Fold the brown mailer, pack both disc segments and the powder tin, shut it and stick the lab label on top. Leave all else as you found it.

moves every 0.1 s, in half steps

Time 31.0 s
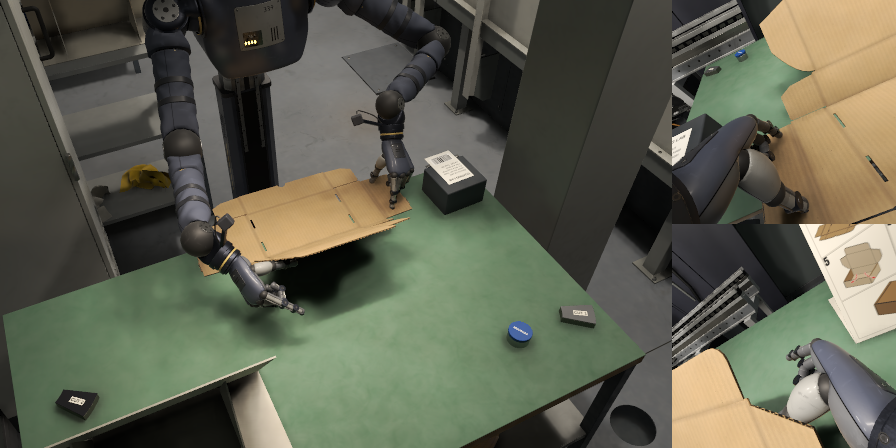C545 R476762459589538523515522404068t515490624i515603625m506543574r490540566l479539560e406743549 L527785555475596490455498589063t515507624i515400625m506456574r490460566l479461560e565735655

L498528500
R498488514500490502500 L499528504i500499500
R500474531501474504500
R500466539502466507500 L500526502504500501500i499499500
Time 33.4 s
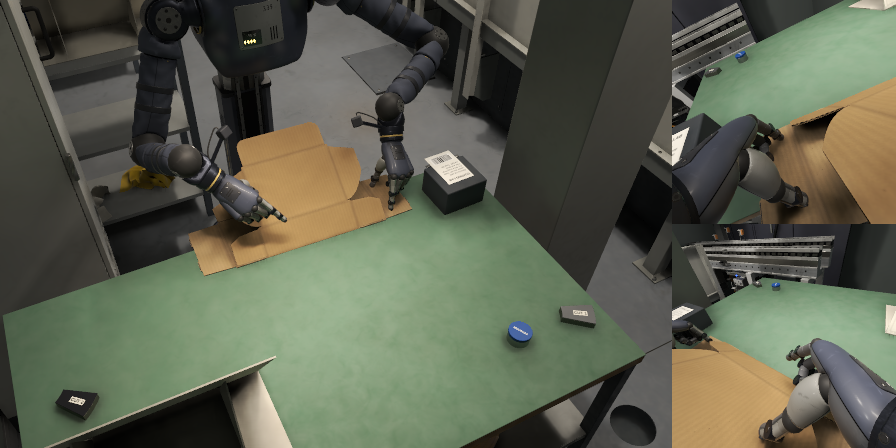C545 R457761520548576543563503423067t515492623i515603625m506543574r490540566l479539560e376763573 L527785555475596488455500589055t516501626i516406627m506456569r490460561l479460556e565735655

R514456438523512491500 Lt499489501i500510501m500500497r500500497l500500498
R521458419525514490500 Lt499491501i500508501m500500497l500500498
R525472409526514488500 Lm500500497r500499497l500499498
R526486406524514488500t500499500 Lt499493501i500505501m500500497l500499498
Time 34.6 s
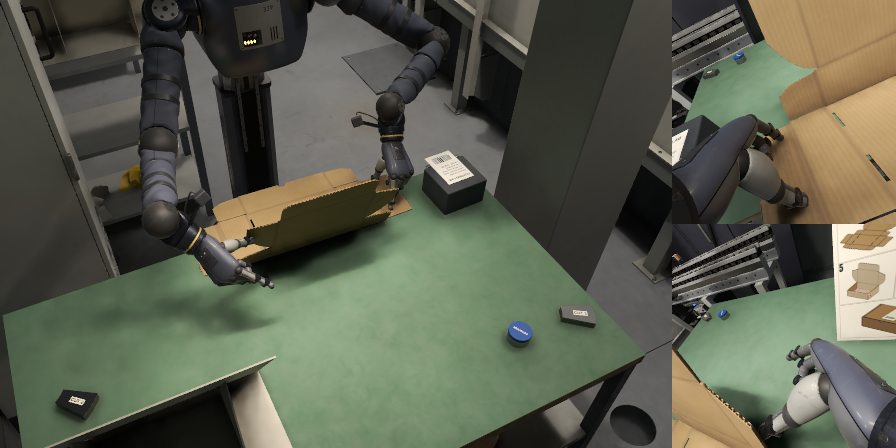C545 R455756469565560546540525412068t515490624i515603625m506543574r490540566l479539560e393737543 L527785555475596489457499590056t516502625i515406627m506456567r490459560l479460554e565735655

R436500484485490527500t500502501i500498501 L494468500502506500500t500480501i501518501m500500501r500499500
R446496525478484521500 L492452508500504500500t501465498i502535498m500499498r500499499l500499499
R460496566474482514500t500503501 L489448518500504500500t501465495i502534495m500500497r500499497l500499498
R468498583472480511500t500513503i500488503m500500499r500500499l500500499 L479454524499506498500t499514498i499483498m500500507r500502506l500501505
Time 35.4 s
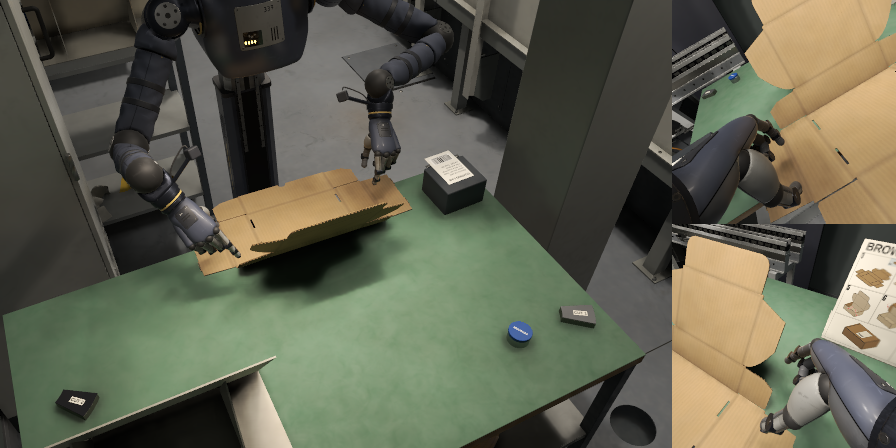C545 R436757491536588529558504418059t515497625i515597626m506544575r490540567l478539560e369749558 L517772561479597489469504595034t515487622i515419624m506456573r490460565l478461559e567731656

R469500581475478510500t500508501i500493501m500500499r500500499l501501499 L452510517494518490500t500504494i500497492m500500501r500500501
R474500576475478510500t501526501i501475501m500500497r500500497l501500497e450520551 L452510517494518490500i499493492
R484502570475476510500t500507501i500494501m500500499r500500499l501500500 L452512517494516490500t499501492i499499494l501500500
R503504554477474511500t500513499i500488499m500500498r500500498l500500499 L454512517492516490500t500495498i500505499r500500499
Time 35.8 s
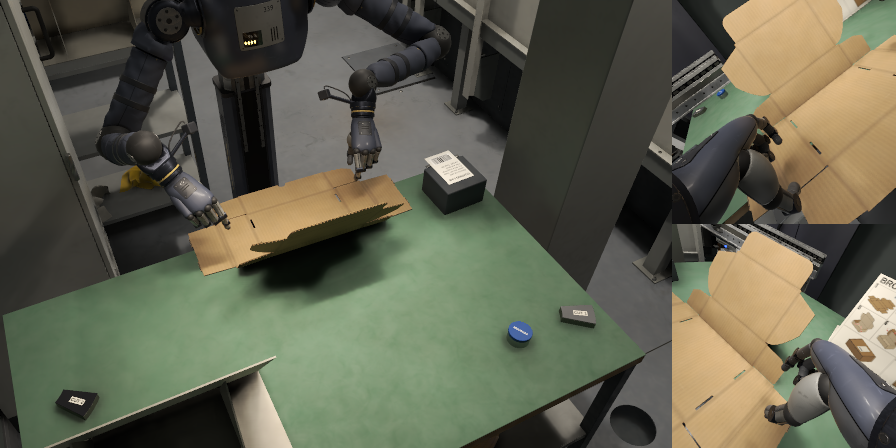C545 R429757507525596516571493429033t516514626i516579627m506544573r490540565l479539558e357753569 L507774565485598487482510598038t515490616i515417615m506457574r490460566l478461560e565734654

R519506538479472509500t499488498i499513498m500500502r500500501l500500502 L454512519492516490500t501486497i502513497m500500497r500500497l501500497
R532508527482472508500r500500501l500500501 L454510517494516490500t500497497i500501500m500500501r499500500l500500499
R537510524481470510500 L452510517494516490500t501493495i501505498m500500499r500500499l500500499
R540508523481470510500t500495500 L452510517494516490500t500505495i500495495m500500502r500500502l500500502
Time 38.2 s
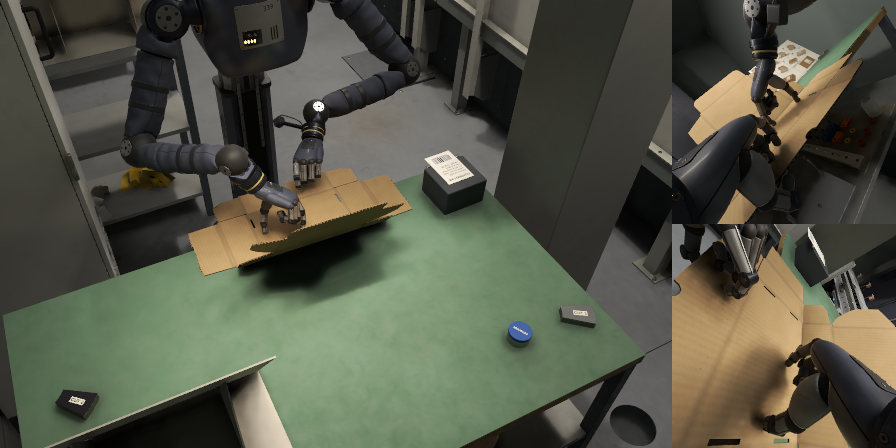C545 R465785525504596471599499513053t513499624i514591625m506544575r490540566l479539560e373759568 L474791565498586449517551584027t516482607i516424607m506457574r490459566l479461559e547756655

Ri502502501 L506462485523498500500
Rt503504501 L506458485525498500500
R495528495t504504501i503503501 L509458480525496500500
R497528495t504505500 L515460473525496500500e511470441
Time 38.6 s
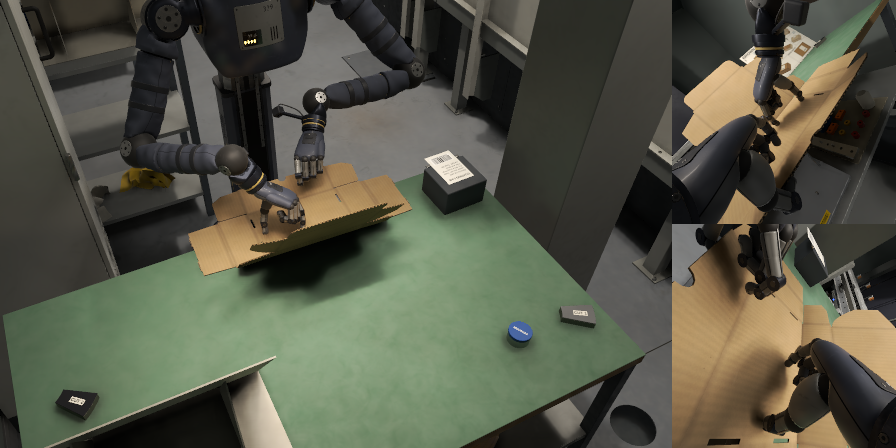C545 R465785525504596471599499513053t513500624i514591626m506544575r490540566l479539560e372759568 L476783563499593464515536592029t517484608i516424607m506457574r490459566l479461559e549753645

Rt502506501i502496501m500500499 L517464467522498502500t499498498e513466441
Rt502514501i502487500m500500497r500500497l500500498 L517468465516498502500
Rt502523500i503479499 L520472462510496502500t498497497
Rt502524500i503478499m500500497r500500497l501500497 L521480458505496503500
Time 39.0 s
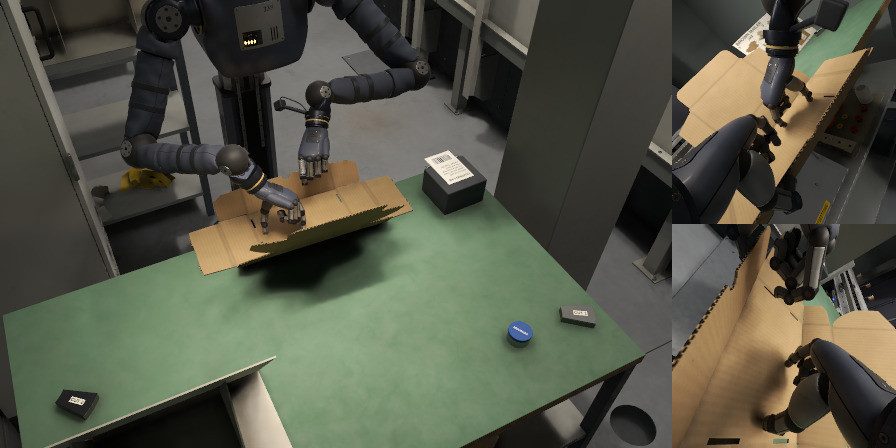C545 R466785525504596471599499513051t513501624i513589626m506544572r490540564l479539558e373759567 L479777558499597475513525596028t518483607i516424607m506457574r490459566l479461559e551747636

R493528496i503481500m500500497r500500497l501501497 L522486456503496505500t497497498
Rt504511500i502491500m500500497r500500497 L524496455502496507500
Rt504503500i501498500m500500497r500500497l500500498 L525504453500496508500
Rt504499500i501500500m500500497r500500497l500500498 L526514455500496508500t497498498
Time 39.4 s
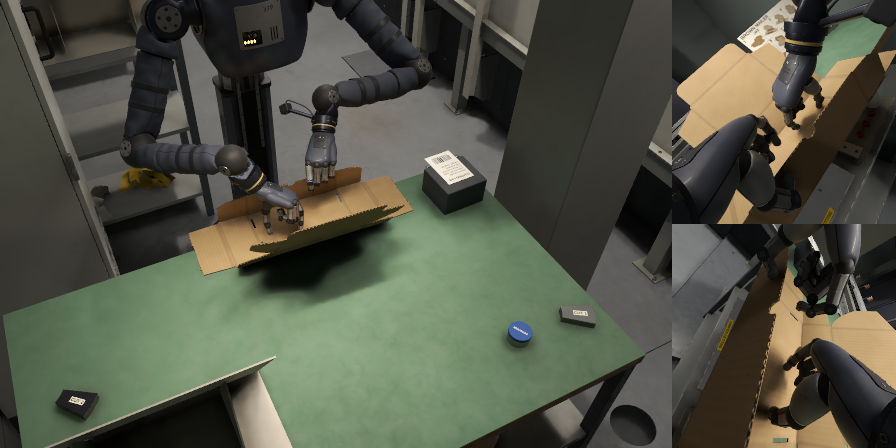C545 R465785525505595471599499513037t511512625i514583626m506544569r490540561l479540555e372759568 L482775551495597476509524597027t517482606i516424607m506457574r490459566l479461559e552745633

Rt504497500i501502500m500500497l500500498 L525520457500498508500
Rt505495501i502504501r500501499l500501499 L524528461500498506500t497499499
Rt505494501i502505501m500501500r499502500 L519526474501496504500t497500499e502498500
Rt505493501m500500502r499501502l500500501 L495498513501500496500
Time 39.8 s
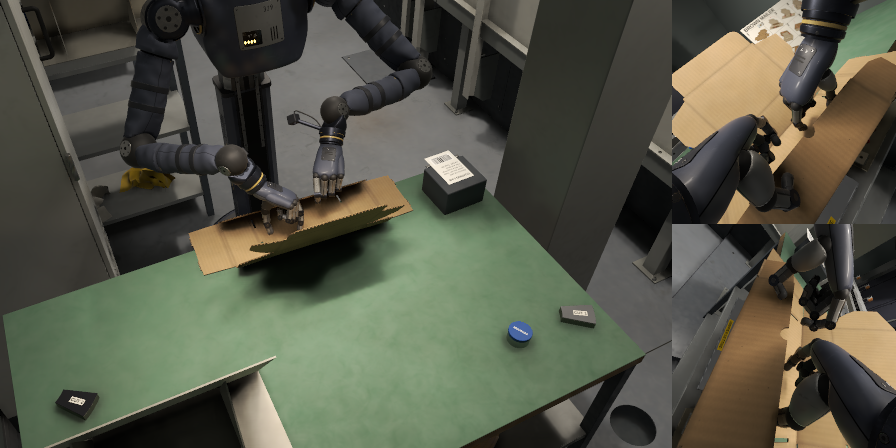C545 R465785525505595471599499513037t511512624i513583626m506544566r490540559l479540553e372759568 L486778543490597476506524597025t516480605i516424607m506457574r490459566l479461559e552745633

Ri501506500m500500503l500499502 L475472549499504487500t498501500
Rt504492500i501507500m500499503r500500503l501499503 L464470569500506485500t499502500
R495530497m500500503 L466472570501504488500t500503500
Rr500500502l501500502 L490462553503500497500t501502500e509490504
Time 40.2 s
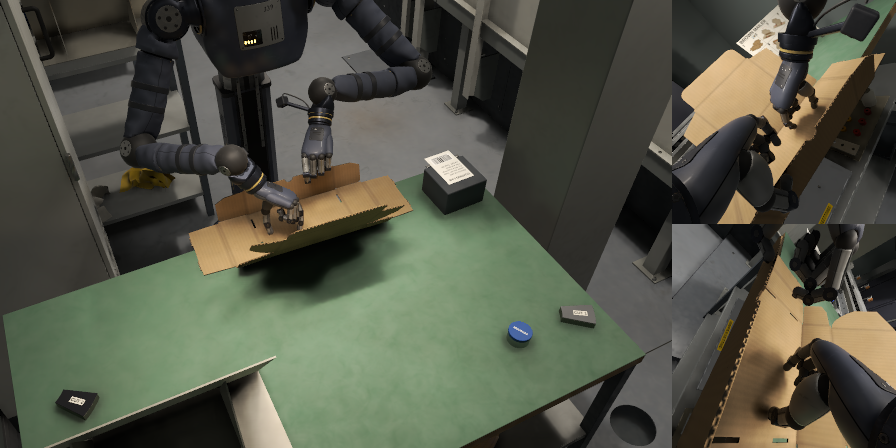C545 R465785525505595471599499513037t511511624i514583626m506544570r490541562l479540556e372759568 L480772557498597476511524596026t514481606i516424607m506457574r490459566l479461559e552746634

Ri501508500m500500502r500500502 L524454529505496503500t502503501i500498500
Rl500500501 L563466506510490509500
L591484492515484512500t501504502i499497502
Rt504491500m500500501l500500501 L600494487515482514500
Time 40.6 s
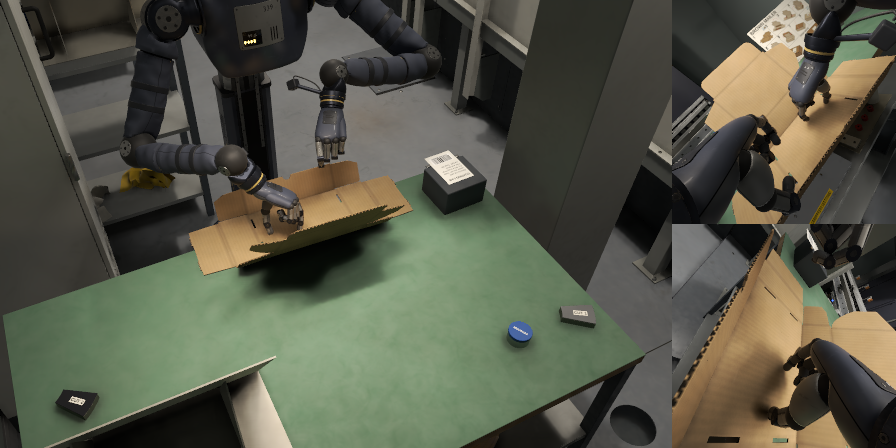C545 R465785525505595471599498513037t511511624i514583626m506544571r490541564l479540557e372759568 L491764561494598482503518598030t516485607i516422608m506457574r490459566l479461559e560739640

L600494487515482514500t499503504i499497504
Rr500500501 L600492487515482514500
L602494487515482514500t500502503i500497504e533452541
L602494487515482514500t500502503i500498503
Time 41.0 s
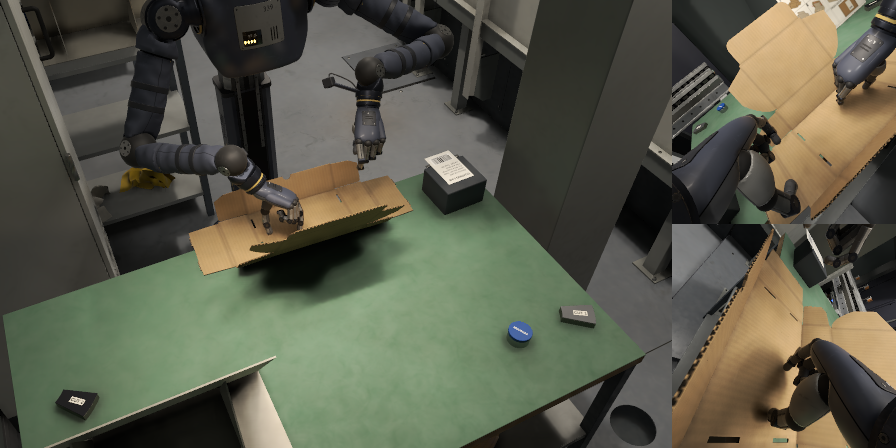C545 R465785525506595471599498513039t511510624i514583626m506544572r490541564l479540558e372759568 L510762560486599490490508599035t515488611i515419612m506457574r490459566l479461559e568729650

L592494488513484514500i500499502
L552498491
L517500492
L501502494500498500500
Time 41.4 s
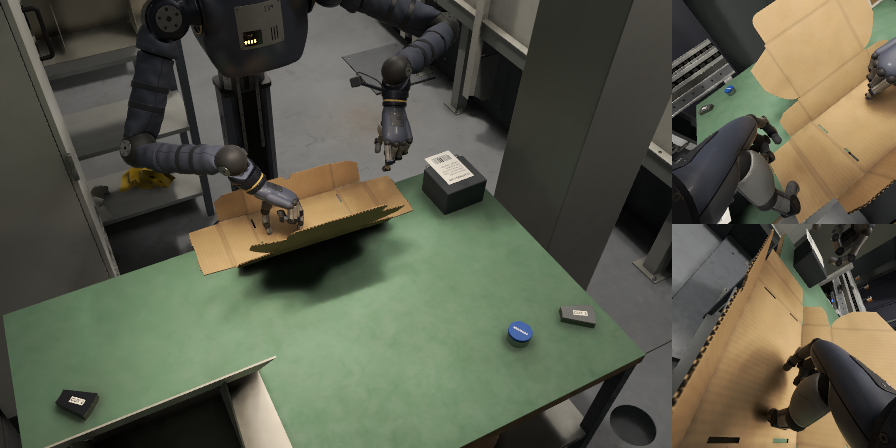C545 R465785525506595471599498513039t511509624i514583626m506544572r490541565l479540558e372759568 L525761559479598496481500598037t515489613i515417614m506457574r490459566l479461559e570724654

hold
hold
hold
hold
L500506492
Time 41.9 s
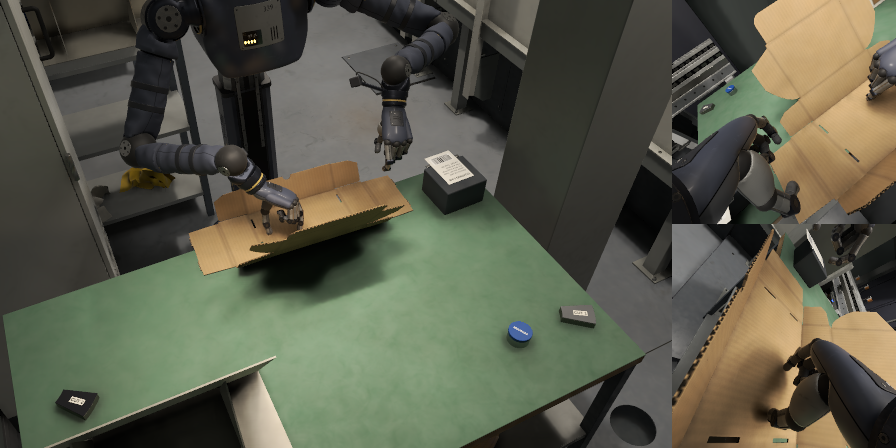C545 R465785525506595471599498513039t511509624i514583626m506544572r490541564l479540558e372759568 L525761559479598495480500598037t515489613i515417614m506457574r490459566l479461559e570725654

L501508490
hold
hold
L506504491t500501501i500500501
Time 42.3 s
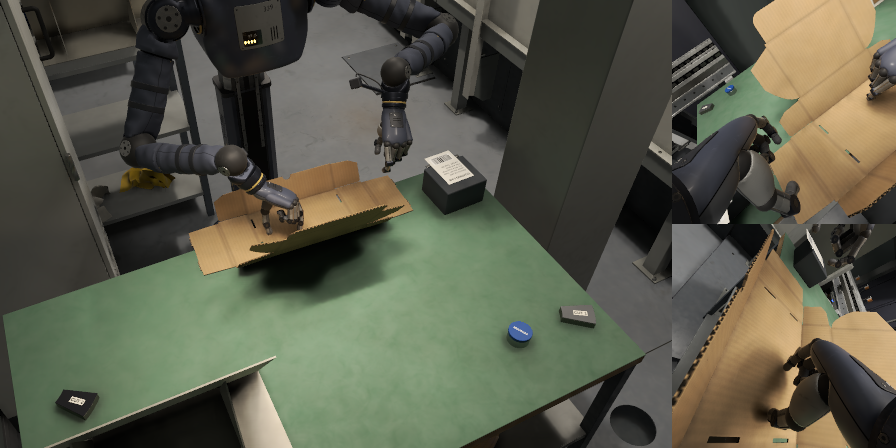C545 R465785525506595471599498513039t511509624i514583626m506544572r490541564l479540558e372759568 L525762558479598495480500598037t515489613i515417614m506457574r490459566l479461559e570725654

L530512473500496506500t500504507i500494510
L550522451499494512500t501505510
L541540438497492514500
L523556436497492512500t500501503
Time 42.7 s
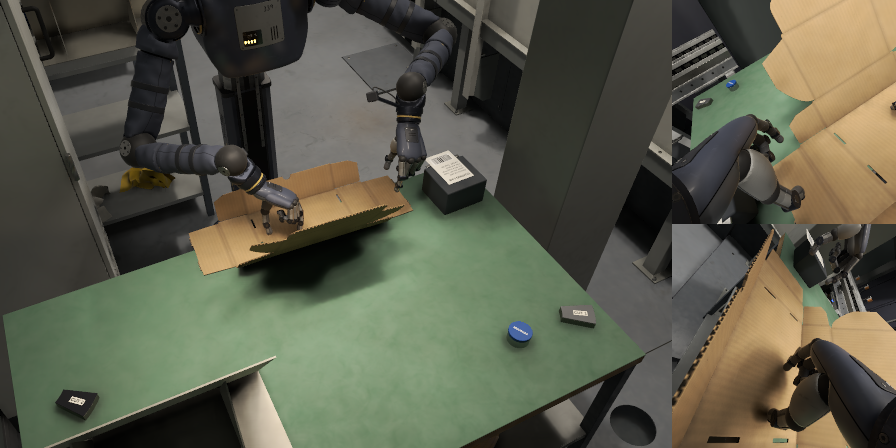C545 R465785525506595471599498513039t511509624i514583626m506544572r490541564l479540558e372759568 L532766550473596493476500597046t516495623i515411624m506457574r490459566l479461559e569727651

L511564435497492512500t499501501
L506562436497492512500
L496554441496492507500
L484542450497494505500t500501500
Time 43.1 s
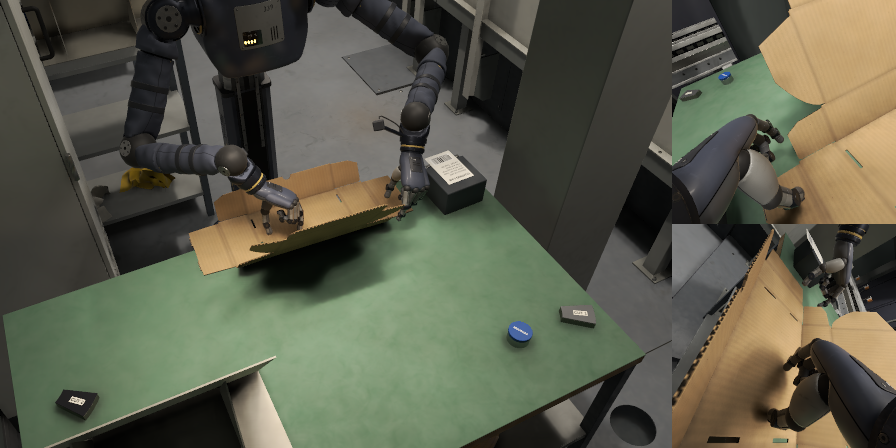C545 R465785525506595471599498513039t511509624i514583626m506544572r490541565l479540558e372759568 L532779536465593489470500596047t515495624i515411624m506457574r490459566l479461559e563734643

L470526463
L463510476
L470490503502500492500e500496494
L479476526502502484500e514484510
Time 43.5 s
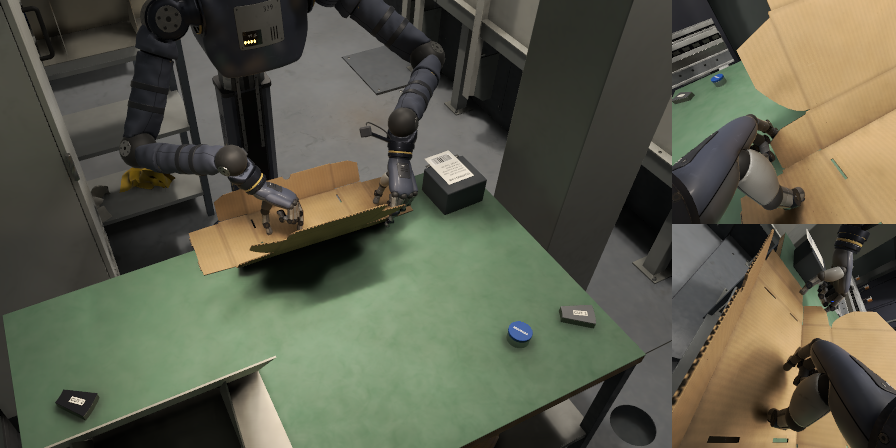C545 R465785525506595471599498513039t511509624i514583626m506544572r490541564l479540558e372759568 L526780533466594489470500595047t515496624i515411624m506457574r490459566l479461559e560737638

L479470534504506476500
L467472531506508470500
L458476520505508466500
L449480512503508466500
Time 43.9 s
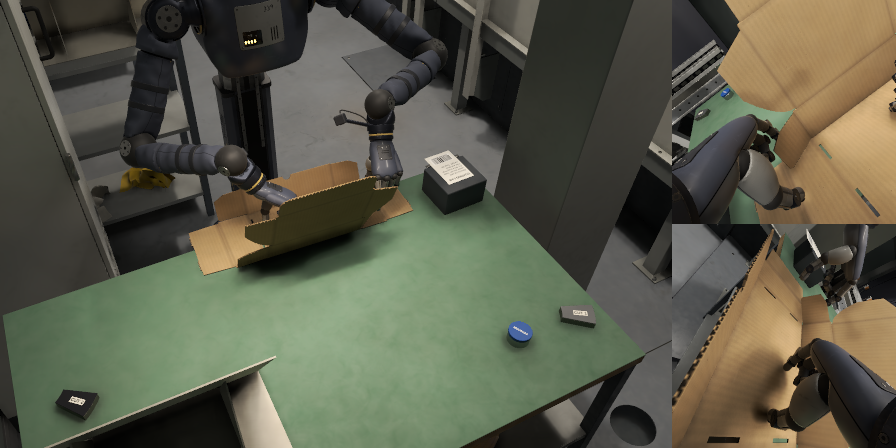C545 R465785525506595471599498513040t511509624i513583626m506544572r490541565l479540558e372759568 L519773541490599492476505597047t515496624i515410624m506457574r490459566l479461559e561734637

L446486503497508472500
L444494494491508479500
L444502484488506489500
L449510474487504495500
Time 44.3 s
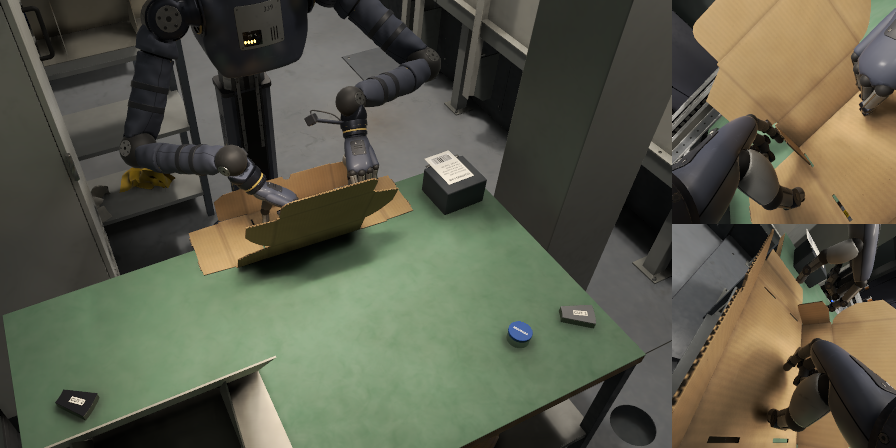C545 R465785525506595471599498513040t511509624i513583626m506544572r490541565l479540558e372759568 L507771540503599485481515597047t515496624i515411624m506457574r490459566l479461559e557737631

L457518466485502496500
L464524462484500498500
L474528456488500499500e472518480
L484526459492500498500i501499501
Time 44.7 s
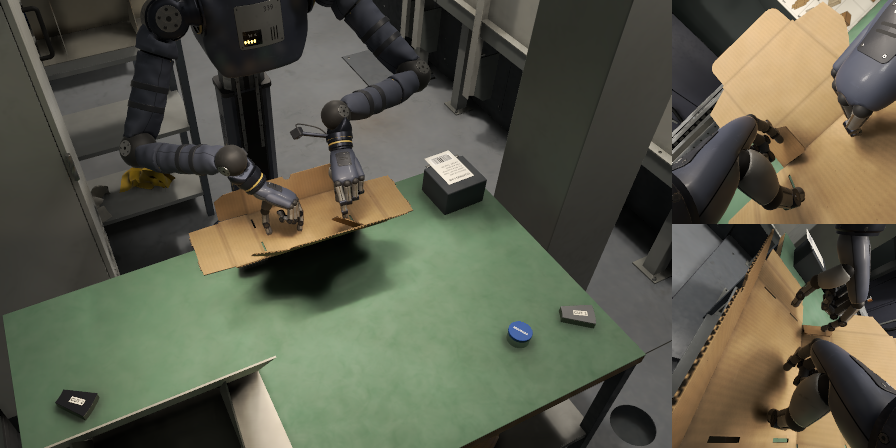C545 R465785525506595471599498513040t511509624i514583626m506544572r490541565l479540558e372759568 L500776532505597475482526595047t515496624i515411624m506457574r490459566l479461559e550743626

L505504489500500500500
L523478522510500502500
L536458538514500503500
L537452540515500504500
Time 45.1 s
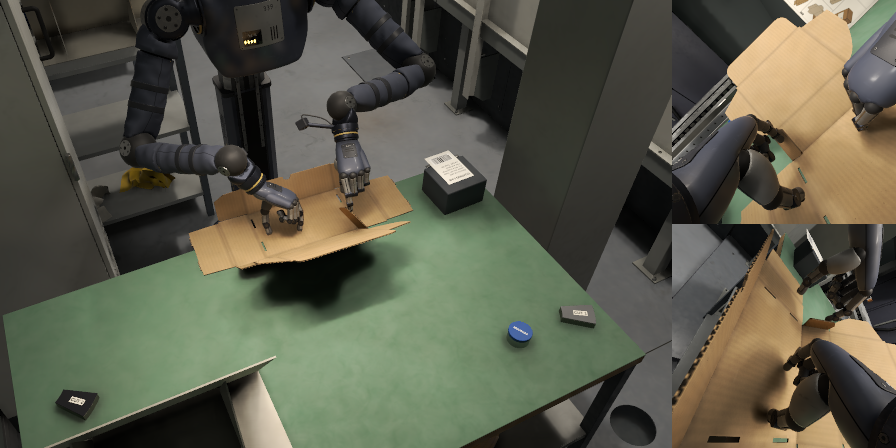C545 R465785525506595471599498513040t511509624i514583626m506544572r490541565l479540558e372759568 L504770538503598480481520596047t515496624i516410625m506457574r490459566l479461559e553740628

L537446542516504502500i500500499
L530448551514510502500t500499499i499501498e544454530
L511480571508518502500t500496500i499504500e542470554
R497530497 L493512585502524500500t500500499i500501498e534490575
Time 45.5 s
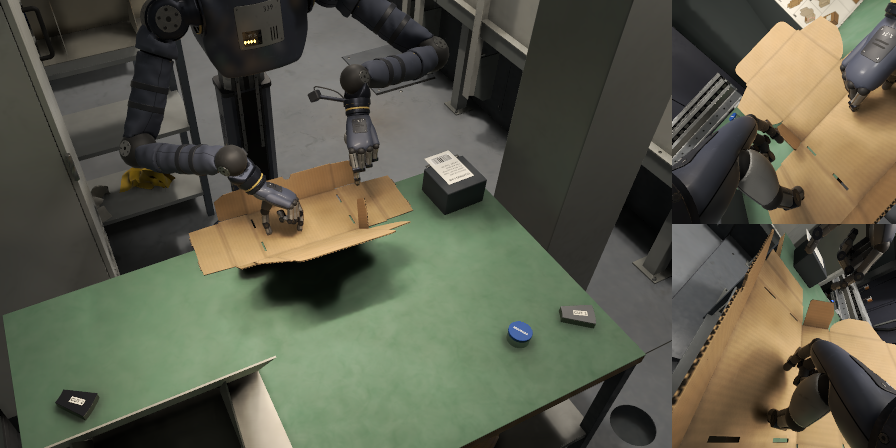C545 R465785525506595471599498513040t511509624i514583626m506544572r490541565l479540558e372759568 L508762552501599487491513599044t515494623i515413624m506457574r490459566l479461559e562732636

L482530586500524500500t500499500i500501500e525498579
L482538572500520500500t501494501i501506500m500500499r500500499l500500499e518498569
L484548545500514500500t500501499i500499499m500500501r500501500l501500500
L489552520t497501498l500500501
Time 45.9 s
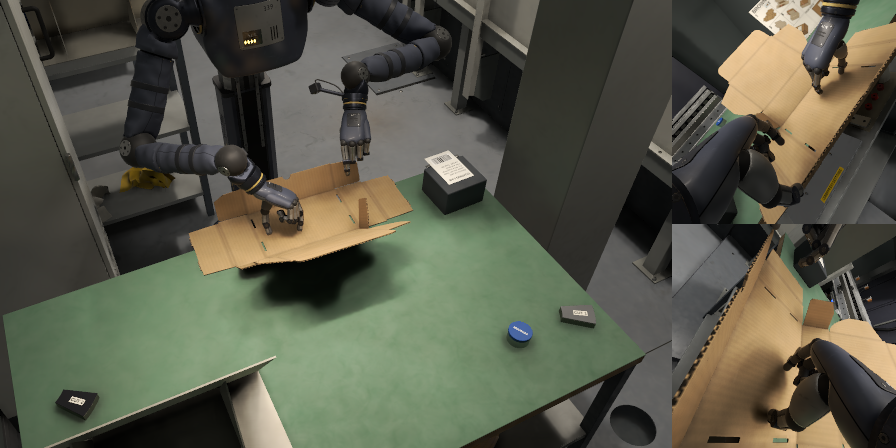C545 R465785525506595471599498513040t511509624i513583626m506544572r490541565l479540558e372759568 L504771567500599485504515599042t515492623i515415623m506457574r490460566l479461559e566733651

L492556508m500500501r500500501l500500501
L496554501t500500499
L514532477
L528502454t500495499
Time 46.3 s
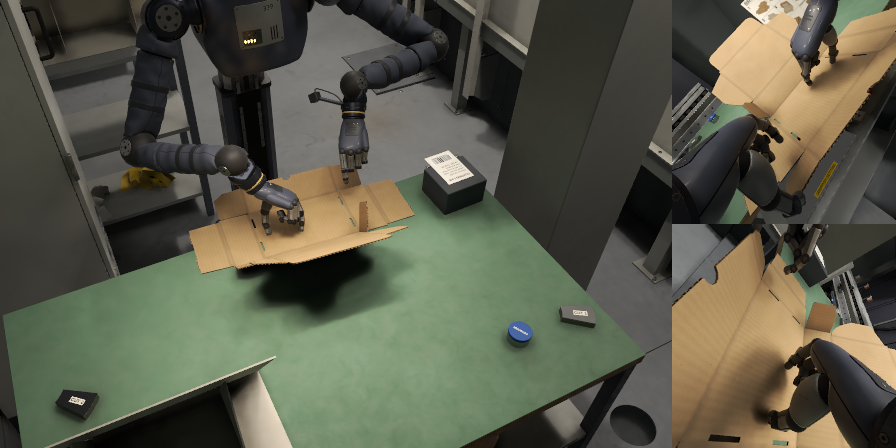C545 R465785524505595470599499513044t510507624i512587626m506544572r490541565l479540558e372759568 L505777567500599487504513599051t515500622i515412622m506457575r490460566l479461560e564736653

L528486439500500500500t498492499
L516484436502500500500t499491499
L502484435t500490499
L490488433500498500500t502489499
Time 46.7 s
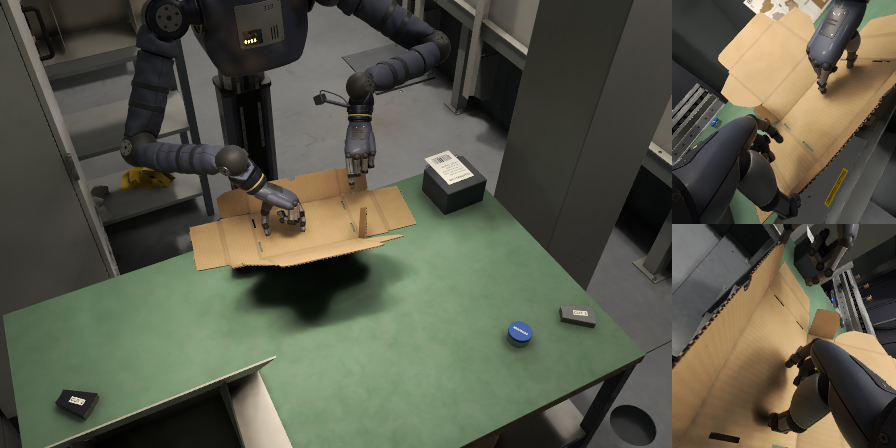C545 R465785524505595470599499513047t509505624i512590625m506544572r490541565l479540558e372759568 L507772558500599489504511599050t508500621i515412622m506457575r490460566l479461560e564733645

L476498434502498500500t503487499
L462508439501500502500t506489499e472512441
L453510451500500502500e470514447
L451500467500498502500e469512453
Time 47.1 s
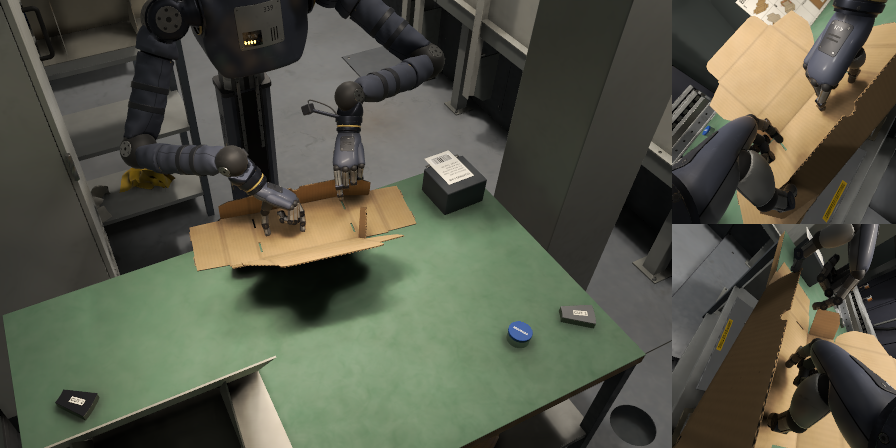C545 R465785524506595470599498513047t509505624i512590625m506544572r490541565l479540558e372759568 L499772546500600492504508600040t508489620i515412622m506457575r490460566l479461560e559735632

L449502481500498500500
L447510490502500500500
L448516503504500501500t501498500
R496526501 L458516510
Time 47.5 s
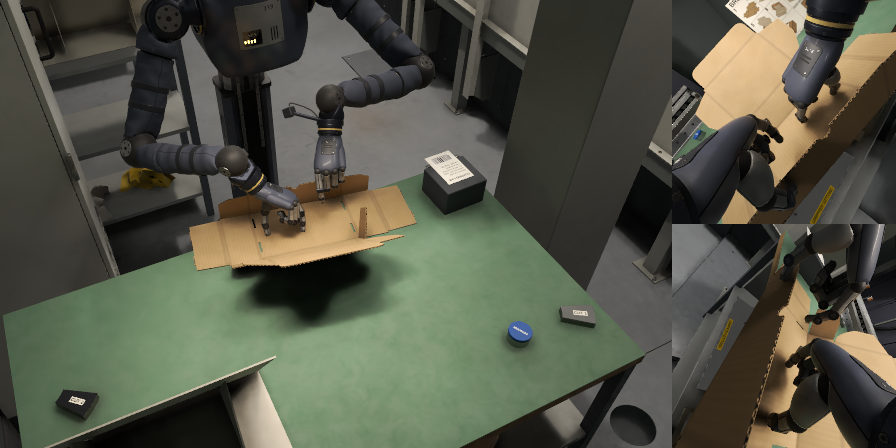C545 R465785524505595470599499513047t509505624i512590625m506544572r490541565l479540558e372759568 L488774547499600494504506600038t510488620i515412622m506457575r490460566l479461560e552739625

L496500501
L535482491498500500500t500501500
L559466488496500499500
L564458492496500501500t500502501i500499501
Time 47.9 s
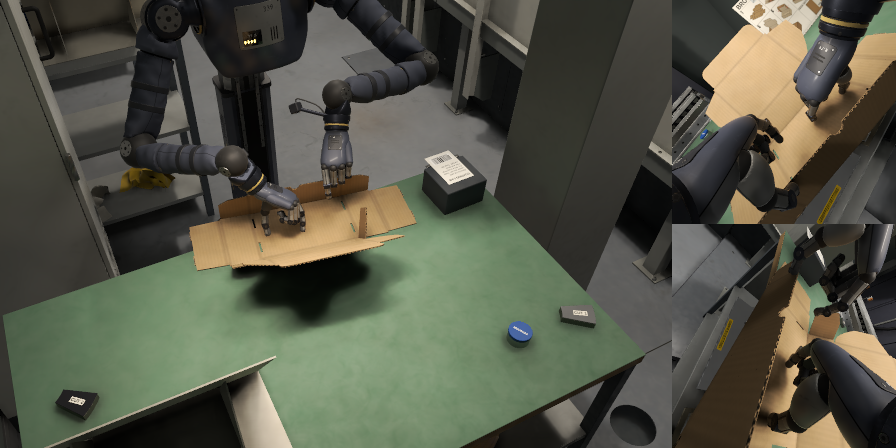C545 R465785524505595470599499513047t509505624i512590625m506544572r490541565l479540558e372759568 L495769546500600492504508600040t511489620i515412622m506457575r490460566l479461560e555737627

L565448504496496501500
L563446520494492500500t501502502i500498503
L564468531492482500500t504506504e539478557
L567496536489474501500t505508503i500497502e530490568
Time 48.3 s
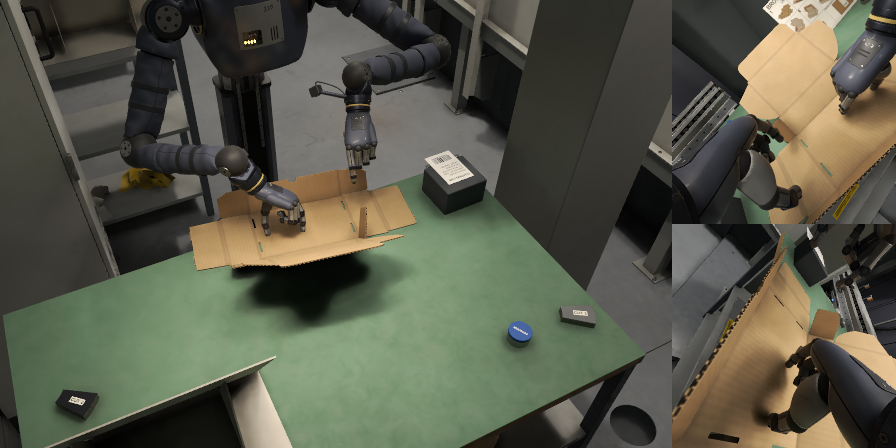C545 R466785524505595470599499513047t509504624i512590625m506544572r490541565l479540558e372759568 L509760551501599486493514599046t514494624i515409625m506457575r490460566l479461560e563731637

R494526500 L565510535487470501500t503506502e524500574
L563512535487468501500t500505500i500497500
L565512537487468501500t499503500
L565512537487470501500t499504500i500497500
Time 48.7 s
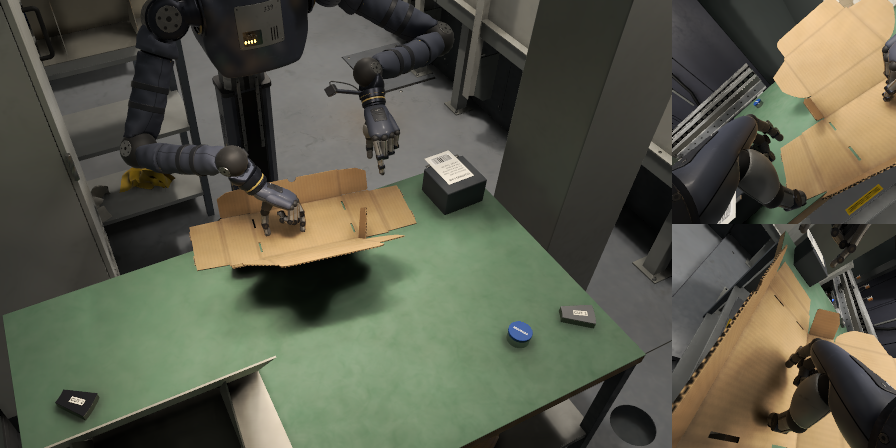C545 R465785524505595470599499513047t509505624i512590625m506544572r490541565l479540558e372759568 L524762560504597476470524592054t515500624i515406625m506457575r490460566l479461560e567730653

L563512535487470501500
L560510532488472499500
L537506518492482500500
hold
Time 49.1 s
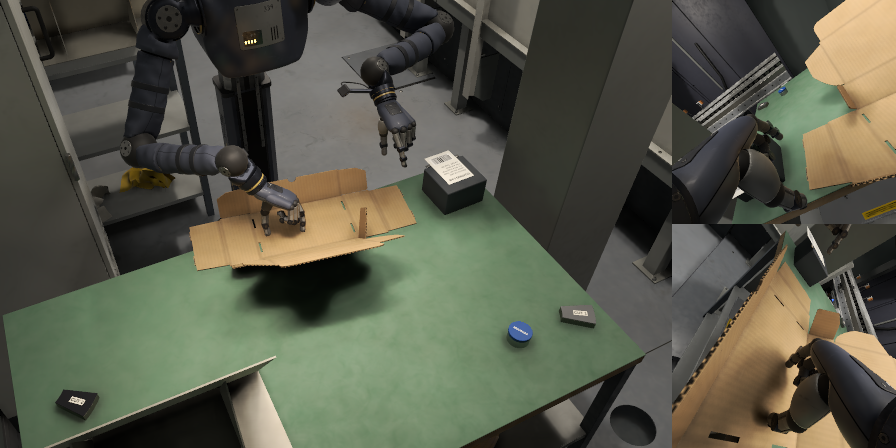C545 R465785524505595470599499513047t509505624i512590625m506544572r490541565l479540558e372759568 L534763566508595469456531584057t514503624i515404625m506457575r490460566l479461560e569729665

hold
hold
L504514462513508505500t500496500i500504500
L506524427524516510500t501494499i500505500e498500434
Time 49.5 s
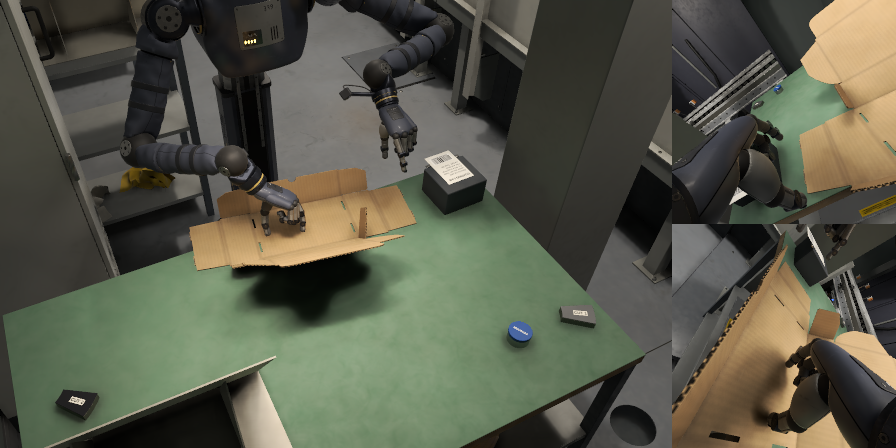C545 R465785524505595470599499513047t509505624i512590625m506544572r490541565l479540558e372759568 L534765561504597475458524587054t515500625i515406625m506457575r490460566l479461560e569729662

L506524413528518513500t501492496i500505500e498496421
L503524414525518515500t500495497i500507493
L503524414525518515500t500495493i500508490
L505524415526520513500t500494491i500507487
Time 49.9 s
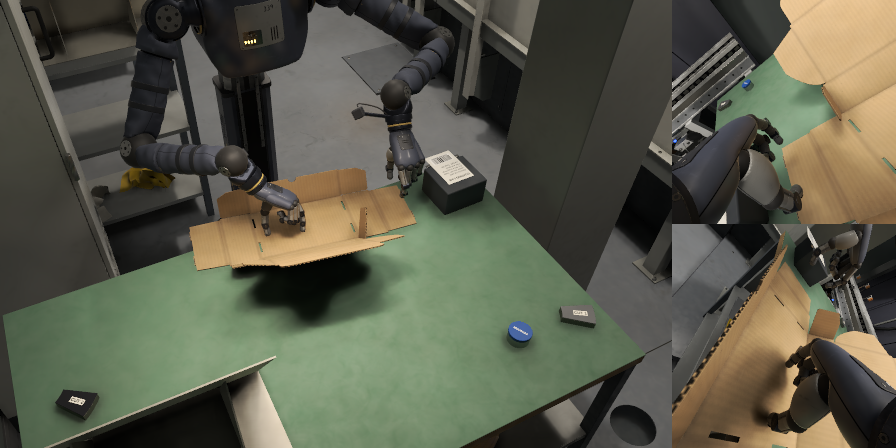C545 R465785524505595470599499513047t509505624i512590625m506544572r490541565l479540558e372759568 L534770543492600495470502595040t515492619i515417618m506457575r490460566l479461560e566729644

L505524415525520515500t500493489i500503493
L504528419523516514500t500495491i501504492
L502544443516512508500t501494493i501504495
L502560469509506504500i501504496
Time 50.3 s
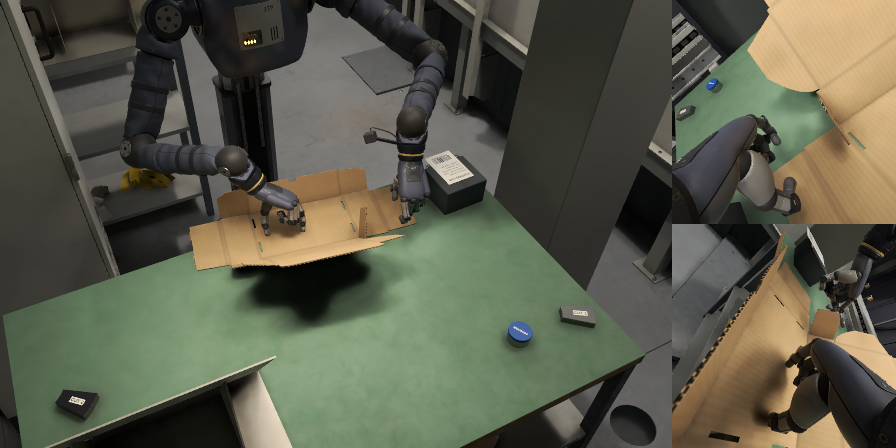C545 R465785524505595470599499513047t509505624i512590625m506544572r490541565l479540558e372759568 L535778529484598512481485597030t516484608i516422608m506457575r490460566l479461560e559728626

L503564488t500493499i500506499m500500498r500500499l500500499
R496524499505502503500 L500556498500500500500t500499500i500502500m500500499
R496516493505516503500 L500544502
R496508484503526503500 L499532504t500502499i500498500m500500501
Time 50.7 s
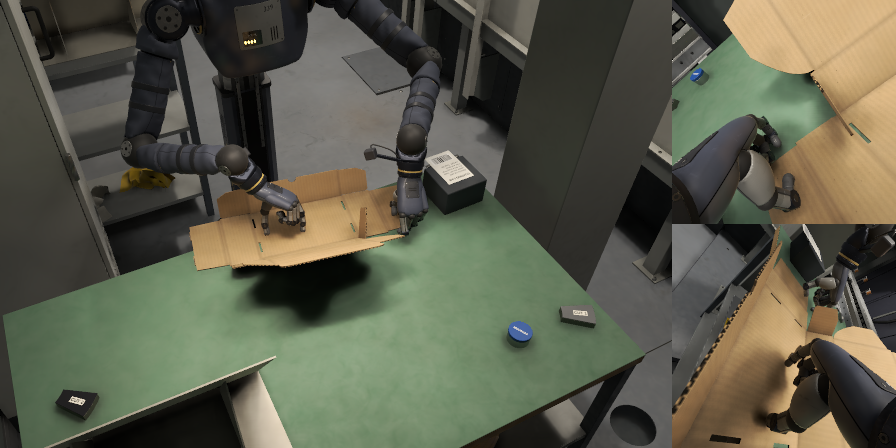C545 R465785524504596472600499508049t510504624i514591626m506544572r490541565l479540558e373759568 L534788529483598513482484597025t516481607i516425608m506457574r490460566l478461559e556733625

R496508484501514502500m500500501 L497518514500494500500e508504517
R498508493501496502500 L495506526500490500500
R495510497501488502500 L493506533500488498500
R494510499500484500500 L491506535502488499500
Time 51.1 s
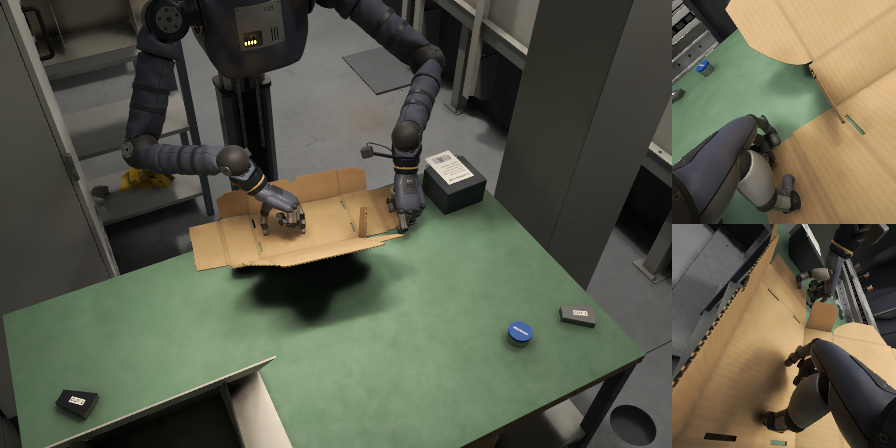C545 R465785522502596472600500508049t515503624i514591626m506544573r490541565l479540558e373759567 L533789535483598511475485596028t516482606i516422607m506457574r490460566l478461559e558734629

R494510499500484500500 L491506535502488500500
R497510497502486500500 L493506535502488500500i500503500
R499514498502490500500 L493506535502488500500
R499518498i501499500 L493500535502490500500t500502501i500501501
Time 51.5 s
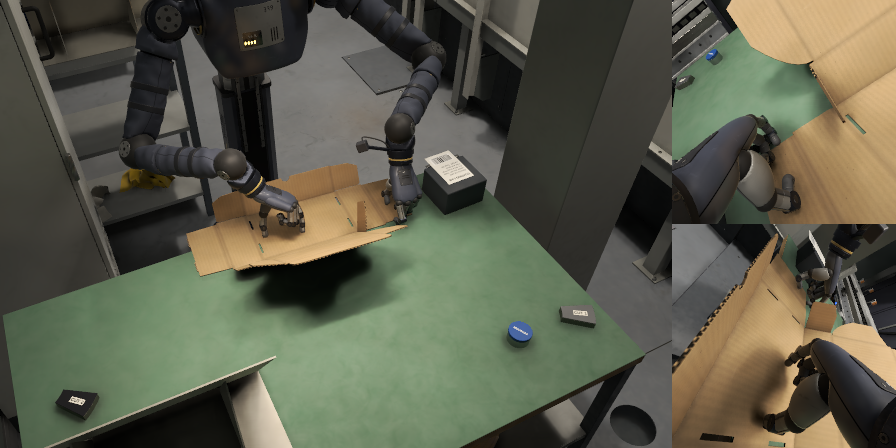C545 R465785522505596472599500517052t514501624i514592626m506544573r490541565l479540558e373758565 L532789541482598509467485593028t516482606i516423607m506457574r490460566l478461559e560735635

R499524498 L493470533498496501500
R498528500 L493438529493504502500t499504503i499499503
R497528497 L489422534489510501500
L487422542485512502500t499504505i499495506e532464554
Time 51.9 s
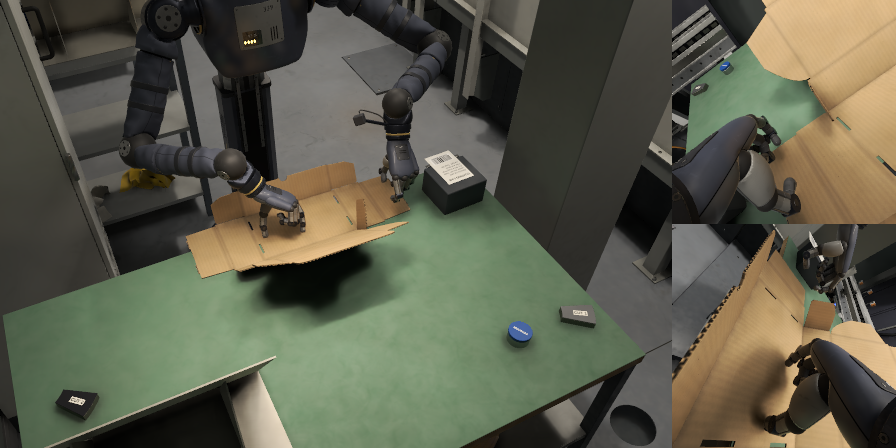C545 R465785523506596471598499518053t512500624i513591625m506544573r490541565l479540558e373758566 L529775550481598502470492595033t515486609i515421611m506457574r490460566l478461559e565732643

L486424546485510502500i500496504
L485430542487510503500t500502503
L490458524493508502500
Lt500501501
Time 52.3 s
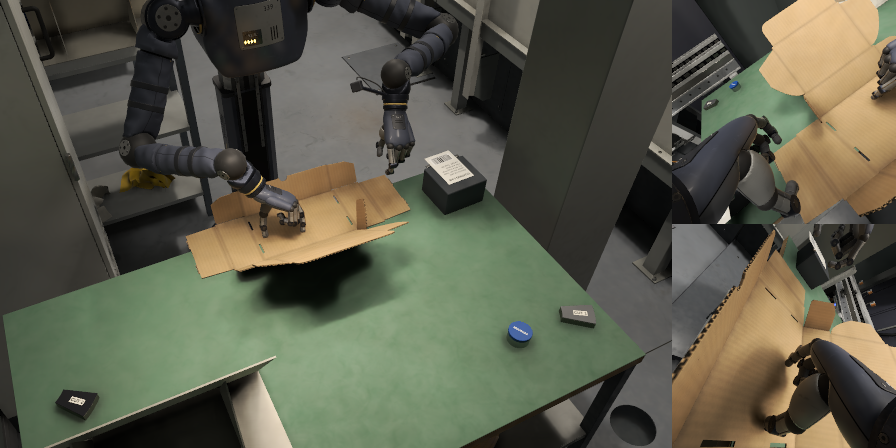C545 R465785523506596471598499517053t512500624i513591625m506544573r490541565l479540558e373758566 L527763558480598495476500597037t515489613i515417614m506457574r490460566l478461559e570725654

R495528495
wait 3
L501502494
hold
hold
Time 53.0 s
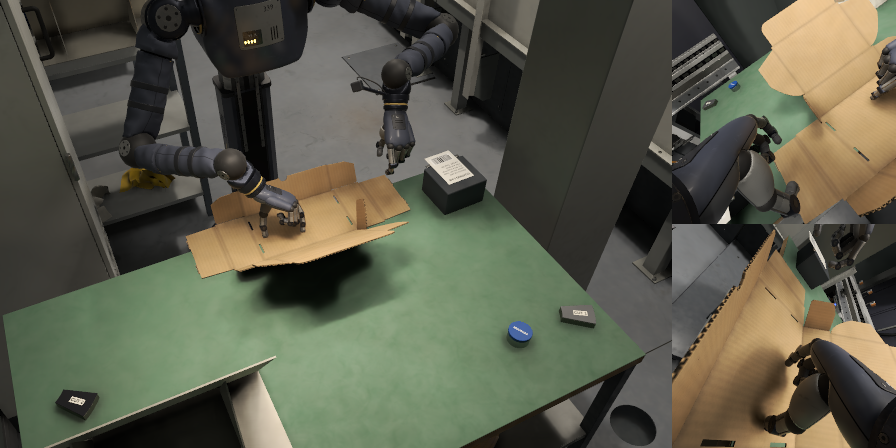C545 R465785523506596471598499517053t512500624i513592625m506544573r490541565l479540558e372758566 L527763558480598495476500597038t515489613i515417614m506457574r490460566l478461559e570725654

L468506504496510491500t500502503i500498503
L432508514490520483500t500503504i500496506
L419512518489524479500t500502504
L423514519491522479500t500502503i500498504
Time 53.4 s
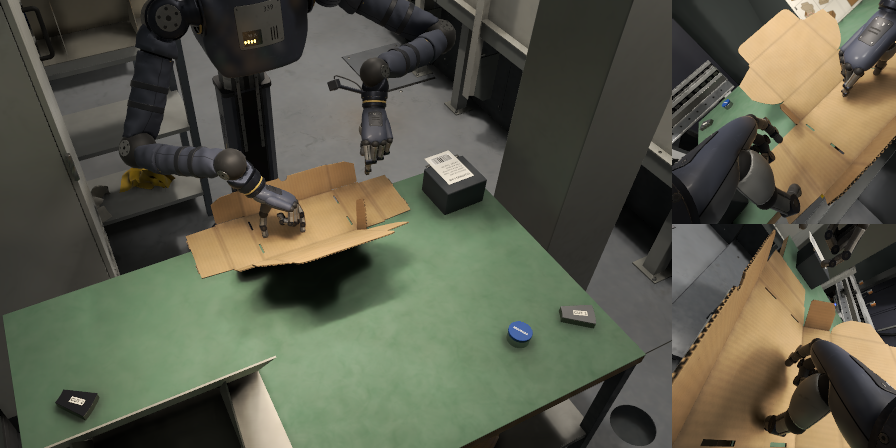C545 R465785523506596471598499517053t512500624i513592625m506544573r490541565l479540558e372758566 L513764562492599490491509599042t515492618i515413620m506457574r490460566l478461559e568728652

L429522519492520482500t500502504
L440532516493518486500t500502503
L462542511496510493500i500500501
L482548508499504498500
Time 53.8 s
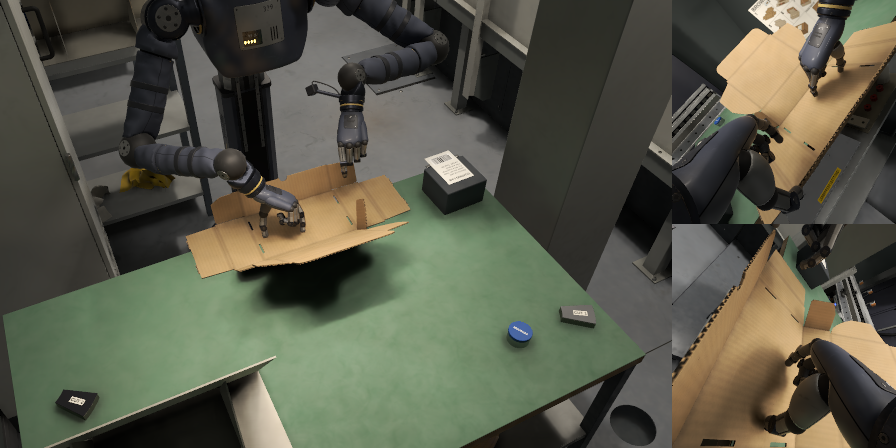C545 R465785523506596471598499517053t512500624i513592625m506544573r490541565l479540558e372758566 L502771566500599486502514599045t515494621i515412622m506457574r490460566l478461559e564735649

R497530495 L491550504e493516511
R497534495 L494546500e494512509
L507524487
R495534495 L522498472
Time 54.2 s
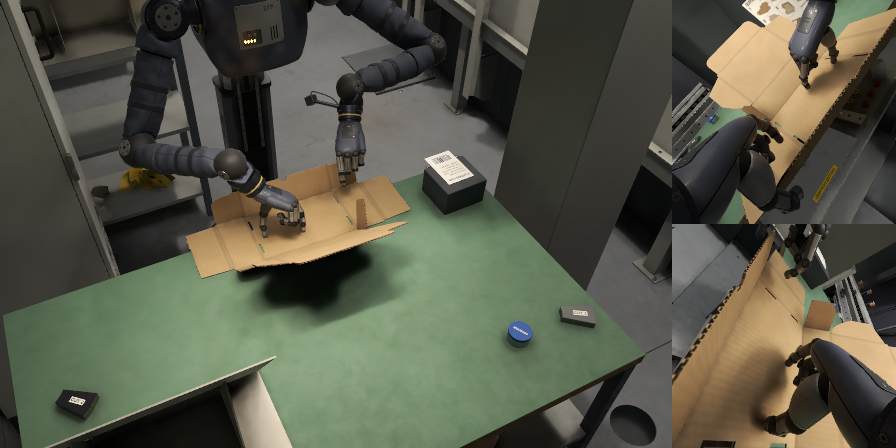C545 R465785523506595471598499517053t511500624i513591625m506544573r490541565l479540558e372758566 L502778566500599486503514599045t515494621i515412622m506457574r490460566l478461559e563738651

L524486463502500500500
L519486459
L511486455502500499500
L508486454504500499500
